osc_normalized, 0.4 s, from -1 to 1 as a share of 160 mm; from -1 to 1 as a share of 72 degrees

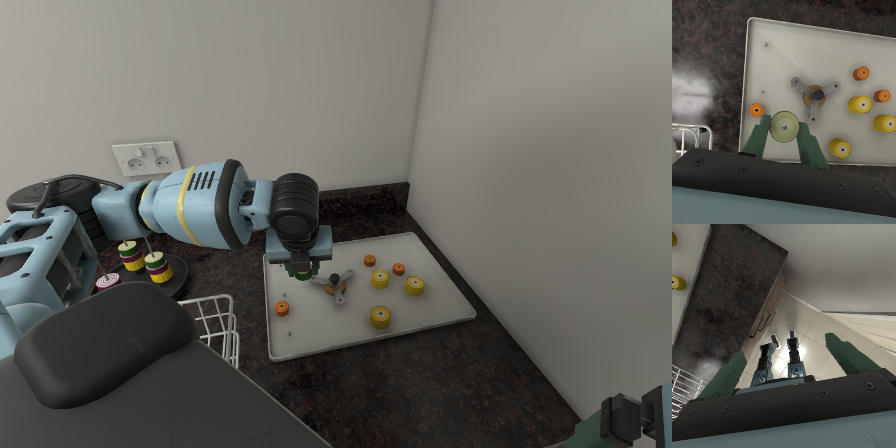R 261 -111 276, 18 0 -98, 0 -100 0, 110. L 408 363 139, 28 23 -93, 65 -76 0, 37. Base. Head 35 34. Camera 76 51 554, 68 47 -56, 57 -82 0

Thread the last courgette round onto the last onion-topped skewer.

[0.000, 0.000, 0.000, 0.000, 0.000, 0.000, -1.00, -0.331, 0.467, 0.122, -0.003, -0.005, 0.020, 0.50, 0.000, 0.000, 0.000, 0.000, 0.000]
